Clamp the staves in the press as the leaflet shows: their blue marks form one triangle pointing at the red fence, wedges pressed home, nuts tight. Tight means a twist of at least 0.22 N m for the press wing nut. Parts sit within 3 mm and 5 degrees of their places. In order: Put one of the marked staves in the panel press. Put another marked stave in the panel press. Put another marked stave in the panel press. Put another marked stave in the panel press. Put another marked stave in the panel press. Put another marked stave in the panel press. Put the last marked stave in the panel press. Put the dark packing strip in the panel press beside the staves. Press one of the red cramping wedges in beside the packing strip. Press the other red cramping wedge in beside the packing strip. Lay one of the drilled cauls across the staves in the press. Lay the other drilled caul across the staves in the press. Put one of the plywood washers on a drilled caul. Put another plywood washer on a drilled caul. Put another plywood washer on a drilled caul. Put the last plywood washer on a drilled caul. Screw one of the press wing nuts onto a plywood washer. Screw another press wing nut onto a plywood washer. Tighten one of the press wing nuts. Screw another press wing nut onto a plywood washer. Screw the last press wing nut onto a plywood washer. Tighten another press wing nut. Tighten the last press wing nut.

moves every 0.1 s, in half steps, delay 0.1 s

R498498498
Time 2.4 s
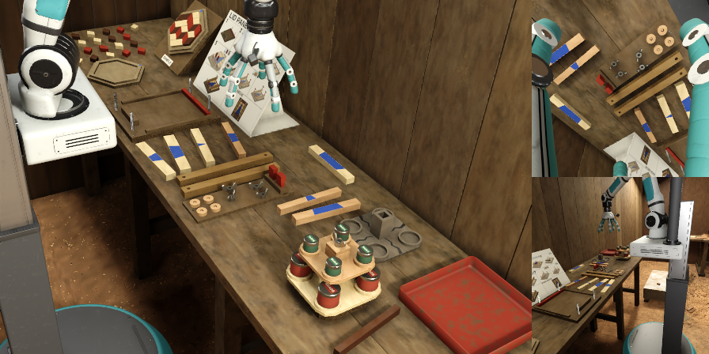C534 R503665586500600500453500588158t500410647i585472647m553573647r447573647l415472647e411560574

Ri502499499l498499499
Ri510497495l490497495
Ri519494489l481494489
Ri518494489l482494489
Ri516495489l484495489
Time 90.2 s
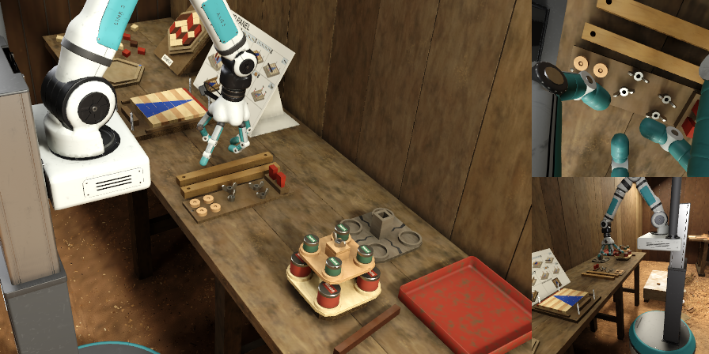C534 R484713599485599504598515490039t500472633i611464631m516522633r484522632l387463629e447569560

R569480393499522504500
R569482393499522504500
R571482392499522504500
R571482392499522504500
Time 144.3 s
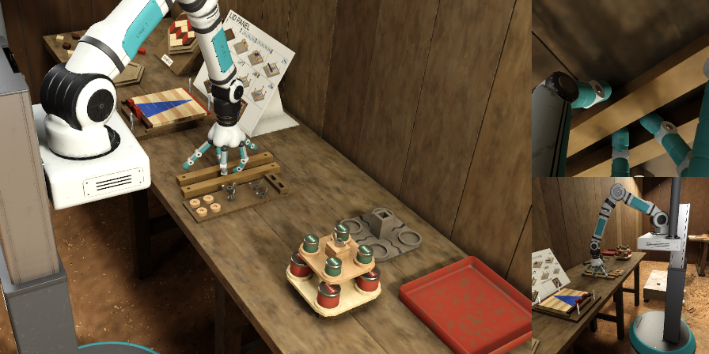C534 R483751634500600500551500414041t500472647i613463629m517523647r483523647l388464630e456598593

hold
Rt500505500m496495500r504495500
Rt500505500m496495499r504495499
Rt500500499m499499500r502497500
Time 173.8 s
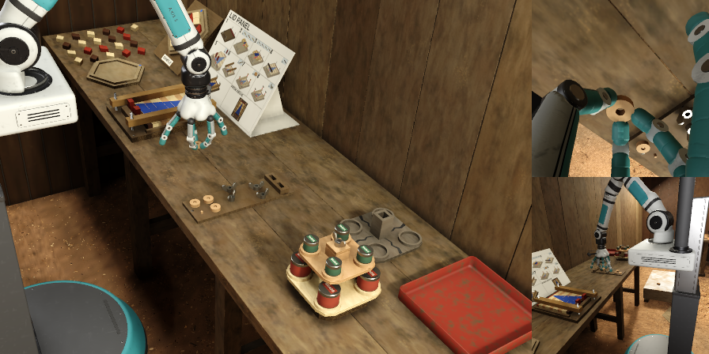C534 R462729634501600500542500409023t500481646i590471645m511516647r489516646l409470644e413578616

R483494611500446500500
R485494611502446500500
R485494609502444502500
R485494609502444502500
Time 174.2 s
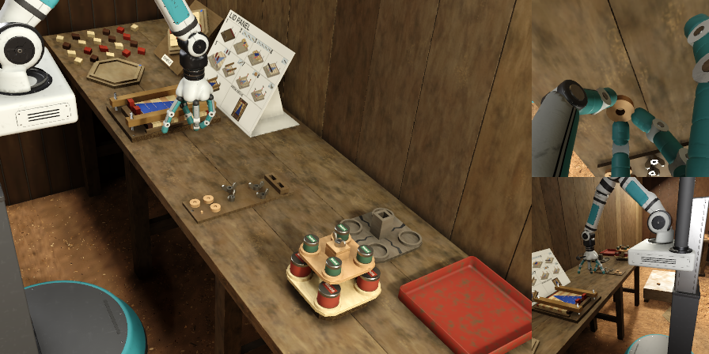C534 R459728658501600499575499434023t500481646i589471645m511516647r489516646l411471645e410580629

R483494609502444500500
R483494609500446500500
R483492611500446500500
R485492611502448500500
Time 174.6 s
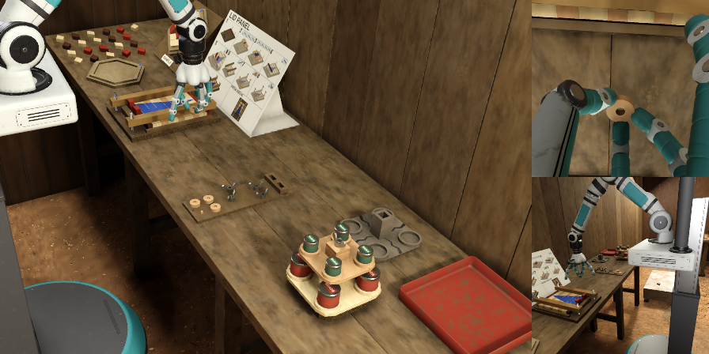C534 R455726686501600499597499475023t500481646i589471645m511516647r489516646l411471645e406586643

R483494611502448500500
R484494613502450502500
R484492615502452502500
R484492615502454500500
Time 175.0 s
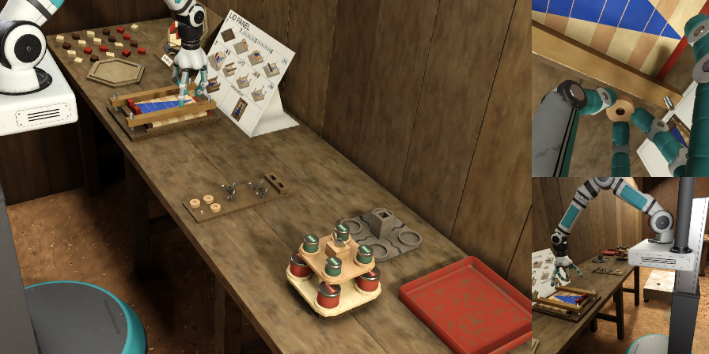C534 R452726708500600500600500509023t500481646i589471645m511516647r489516646l411471645e404592651

R482492618500458500500
R482494616500464500500
R482494607502468500500
R486494584502476500500
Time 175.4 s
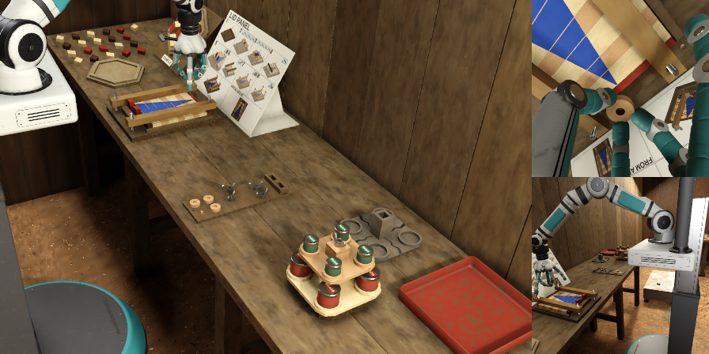C534 R448724733500600499592500539023t500481646i589471645m511516647r489516646l411471645e402604663

R491494557502486500500
R497496527502494500500
R499496506
hold
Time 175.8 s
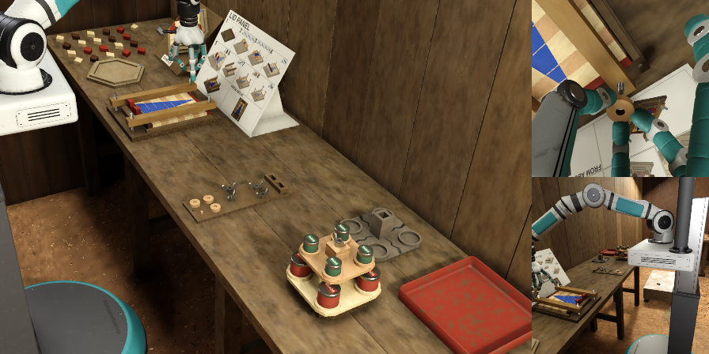C534 R446724747500600500586500551023t500481646i589471645m511516647r489516646l411471645e401613669

R497498496502500500500
hold
hold
hold
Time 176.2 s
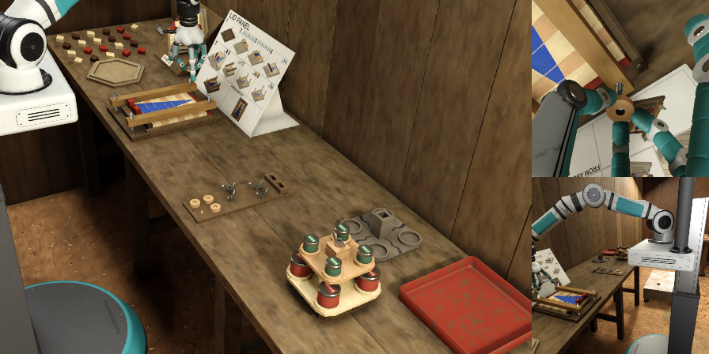C534 R446724747500600500586499551023t500481646i589471645m511516647r489516646l411471645e400613669

hold
R501496496
hold
R501496496
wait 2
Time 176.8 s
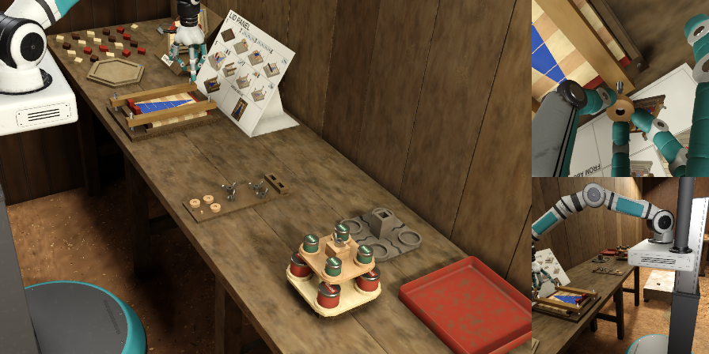C534 R446724747500600500586499551023t500481646i589471645m511516647r489516646l411471645e401613669

hold
R499518496500500502500
R497538496501500504500
R499540496
R500524498
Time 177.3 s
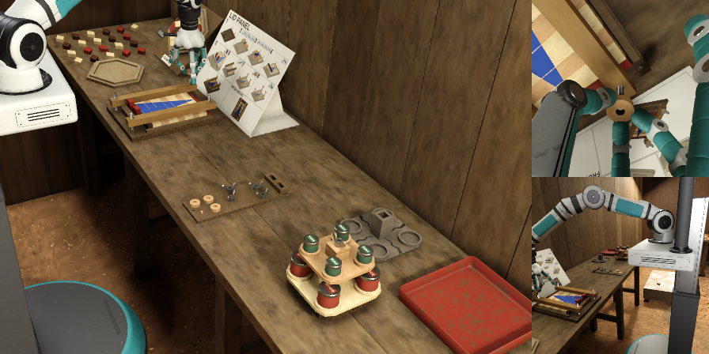C534 R446728747499600500586501551023t500481646i589471645m511516647r489516646l411471645e402615669

R500510498
hold
hold
hold
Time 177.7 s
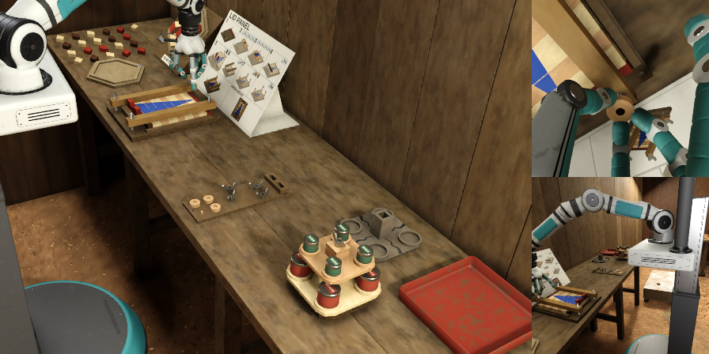C534 R446732747499600501586501551023t500481646i589471645m511516647r489516646l411471645e402618670

R499510496
R499520496
R499522496
R500514498
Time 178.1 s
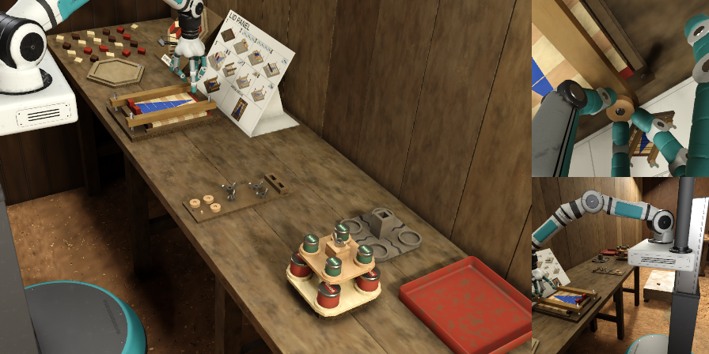C534 R446735747499600500586501551023t500481646i589471645m511516647r489516646l411471645e402619670

R500506498
hold
hold
Rt500506497m497494497r502495497
Rt500502499m499498499r501498499
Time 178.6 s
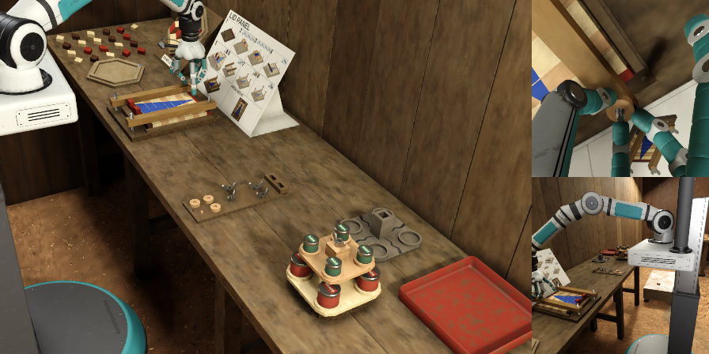C534 R446737747499600501586501551023t500480646i589471645m511516647r489516646l411471645e403621671

Rt500499500m500501500r500501500
Rr500501500
Rm501501500r499501500
Rt500499500m501501500r499501500
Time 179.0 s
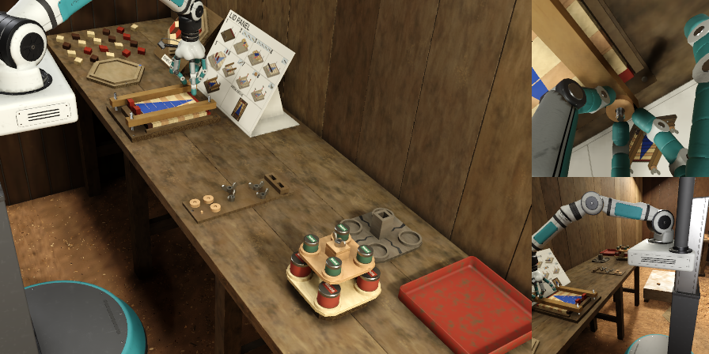C534 R446736747499600501586501551025t500479647i589471645m512517647r489517646l411471645e403621671

Rt500497500i502499499m502503500r498503500l498499499
Rt500496500m502503500r498503500
Rt500498500i509497496l491497495
Ri512496493l487496492
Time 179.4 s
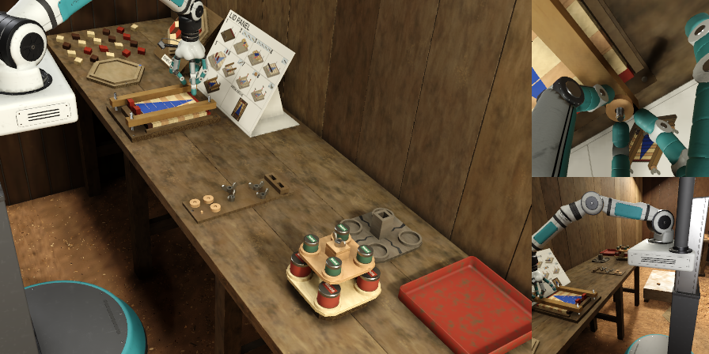C534 R446736747499600501586501551032t500475647i591470644m514519647r487519646l409470645e403621671

Ri513496492r499501500l487496492
Ri513496491l487496491
Ri511496491l489497492
Ri508497493l493498494
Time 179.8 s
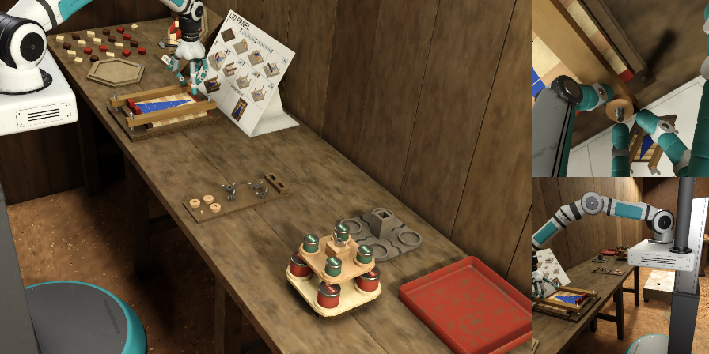C534 R446736747499600501586501551033t500475647i604466636m514520647r486520646l395466636e403621671

Rl496499496
R497494496t500499499m501501499r499500500l497499497
R499474494t500498499r499501500
R500452488t500498500m501501500
